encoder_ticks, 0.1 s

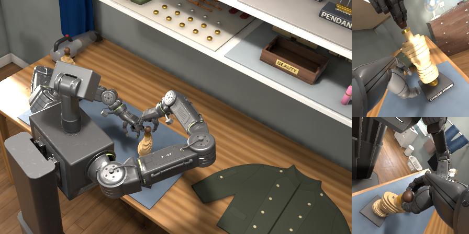R joints 102 25 -102 98 133 -65 -68, 411 15 322, 1 -1 -100, -63 78 -2, 29, tips 13 19 104, 20 62 105, 6 61 106, -8 34 53, -18 33 48. L joints 45 64 -68 117 98 -35 -24, 414 120 188, -9 -35 -93, -49 83 -26, 23, tips 12 -15 104, 13 -64 105, 5 -37 62, -9 -34 55, -18 -34 49. Torso joints 803. Base. Camera -422 -879 1596, 53 48 -70, 74 -66 11
3210,2335,888,3165,3562,1312,1275,29,13,19,104,20,62,105,6,61,106,-8,34,53,-18,33,48,2564,2775,1276,3384,3161,1654,1769,23,12,-15,104,13,-64,105,5,-37,62,-9,-34,55,-18,-34,49,803,0,0,2048

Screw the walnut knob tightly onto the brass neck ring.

3180,2293,920,3100,3583,1196,1139,23,13,21,104,20,59,105,6,58,105,-8,34,56,-18,33,50,2564,2774,1276,3384,3161,1654,1770,23,12,-15,104,13,-64,105,5,-37,62,-9,-34,55,-18,-34,48,803,0,0,2048
